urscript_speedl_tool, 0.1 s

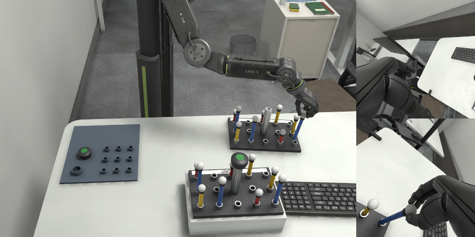R 455 791 970, 1 100 -1, 98 -1 -20, 14, tips 11 25 104, 20 51 105, 5 52 106, -9 36 47, -18 36 43. L 464 344 1148, 0 100 0, -89 0 46, 81, tips 13 10 103, 18 -89 104, 3 -90 105, -11 -90 102, -24 -88 86. Base. Camera 957, 0 64 76, 100 -1 0

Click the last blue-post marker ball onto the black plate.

speedl(in_tool([0.000, 0.000, 0.000, 0.00, 0.00, 0.00]), a=5) # right
rq_move(255) # right
set_thumb([0.000, 0.000, 0.000]) # right
set_index([0.000, 0.000, 0.000]) # right
set_middle([0.000, 0.000, 0.000]) # right
set_ring([0.000, 0.000, 0.000]) # right
set_little([0.000, 0.000, 0.000]) # right
speedl(in_tool([0.000, 0.000, 0.000, 0.00, 0.00, 0.00]), a=5) # left
rq_move(0) # left
set_thumb([0.000, 0.000, 0.000]) # left
set_index([0.000, 0.000, 0.000]) # left
set_middle([0.000, 0.000, 0.000]) # left
set_ring([0.000, 0.000, 0.000]) # left
set_little([0.000, 0.000, 0.000]) # left
set_base([0.000, 0.000, 0.00])
